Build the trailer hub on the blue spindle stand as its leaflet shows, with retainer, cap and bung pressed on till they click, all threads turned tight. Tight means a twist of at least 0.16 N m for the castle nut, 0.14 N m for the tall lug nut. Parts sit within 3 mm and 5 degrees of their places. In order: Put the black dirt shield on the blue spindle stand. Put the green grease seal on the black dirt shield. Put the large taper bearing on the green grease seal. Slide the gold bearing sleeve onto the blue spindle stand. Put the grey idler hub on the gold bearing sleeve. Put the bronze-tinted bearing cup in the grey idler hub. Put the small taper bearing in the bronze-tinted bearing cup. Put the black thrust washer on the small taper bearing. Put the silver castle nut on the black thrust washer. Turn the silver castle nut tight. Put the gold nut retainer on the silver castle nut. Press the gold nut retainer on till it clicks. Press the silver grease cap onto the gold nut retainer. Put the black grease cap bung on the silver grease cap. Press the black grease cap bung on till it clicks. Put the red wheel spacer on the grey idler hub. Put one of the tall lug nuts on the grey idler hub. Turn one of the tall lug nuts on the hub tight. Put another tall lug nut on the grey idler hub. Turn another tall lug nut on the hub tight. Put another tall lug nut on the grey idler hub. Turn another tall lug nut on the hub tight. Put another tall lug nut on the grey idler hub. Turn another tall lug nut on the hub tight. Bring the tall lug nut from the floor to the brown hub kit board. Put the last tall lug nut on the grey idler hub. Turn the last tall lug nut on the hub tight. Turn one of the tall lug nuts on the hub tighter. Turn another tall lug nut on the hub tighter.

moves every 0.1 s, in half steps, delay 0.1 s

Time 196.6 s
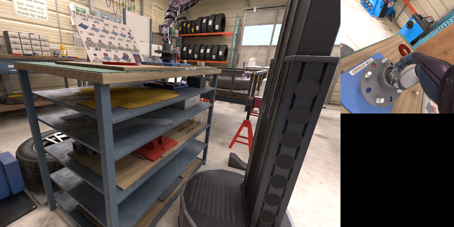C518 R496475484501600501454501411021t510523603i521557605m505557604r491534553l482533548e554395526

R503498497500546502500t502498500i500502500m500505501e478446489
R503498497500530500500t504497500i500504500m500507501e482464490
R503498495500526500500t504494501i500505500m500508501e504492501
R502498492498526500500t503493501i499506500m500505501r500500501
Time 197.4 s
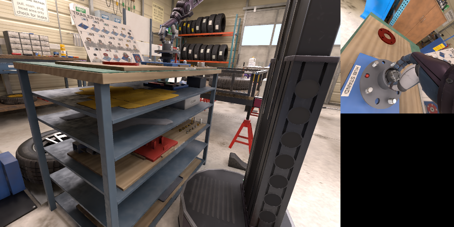C518 R496475483501600500414501449039t512514605i520565605m505565606r492534555l482533549e559393527

R499500496500524502500
R500500498500516502500
hold
hold
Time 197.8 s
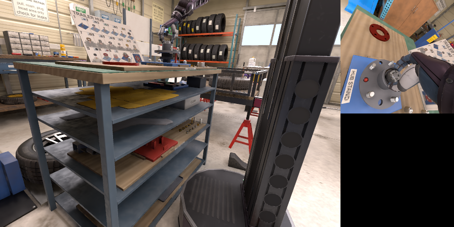C518 R496475483500600500408500460040t512513605i520565605m505565606r492534555l482533550e562397528

hold
R501500496500488498500
R500500498500478498500t501506500i500494500m500493500
R500498498t501512500i500488500m500487500
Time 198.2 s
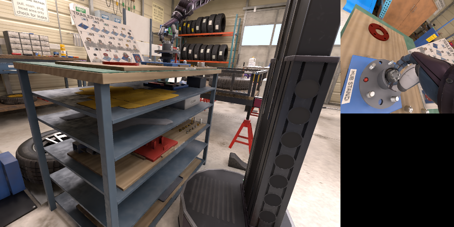C518 R496475483500600500409500459040t512513605i520565605m505565606r492534555l482533550e562397528

R500498498500492500500t500512500i500489500
Rt500503499i500499500m500499499
Rt501507497i499499499m500497497r500500499l501500499
Rt501515495i499495498m500494496r500500497l501500498
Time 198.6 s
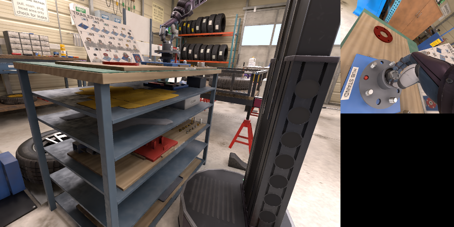C518 R495475483500600500412500452024t513521605i520557606m505557606r492534555l482533550e560394528

R500500498500504500500t502517495i499492498m500491497
R501498496500526500500t501515496l500500498
R503498497502552500500t501517495i499491498m499490497r500500498l500500498
R503498497502570500500t502517495r500500498
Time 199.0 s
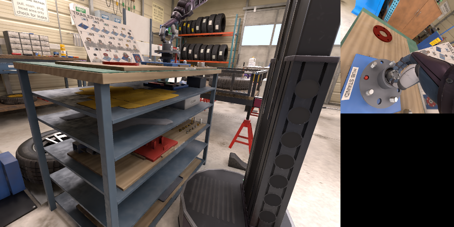C518 R496475483501600500410501456022t512522604i520557605m506558605r492534553l482533547e561396528

R500498498502570502500t505517495m499488496r500500498l501501498
R500498498500548502500
R499498496500524502500t507516495m500492497r500500498l500500498
hold
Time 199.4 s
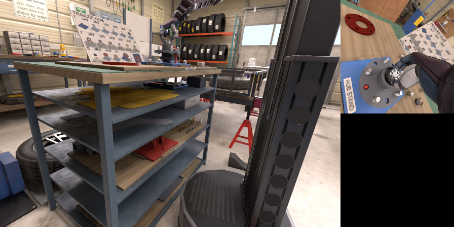C518 R496475484500600500400500496019t509524603i520557605m505555605r492534550l483534545e564404528

hold
Rt509517495m500494498r500501498l500501499
R501498494500514500500
R501498494500540500500
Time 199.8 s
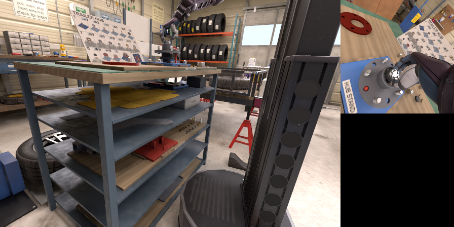C518 R496475484500600500400500499019t509524604i520557605m505555605r492534548l482534544e563405527

R500498492500564500500
R500498492500572500500t510517495i498491497r500501499e459526481
R498498491500560500500
R498498491500534500500
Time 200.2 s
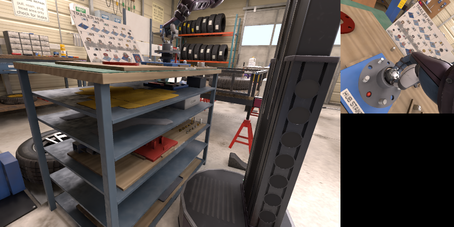C518 R496475484500600500405500532020t512523604i520557605m505554605r492535547l482535543e559409525

hold
hold
hold
Rt503509498i499495499m500498499
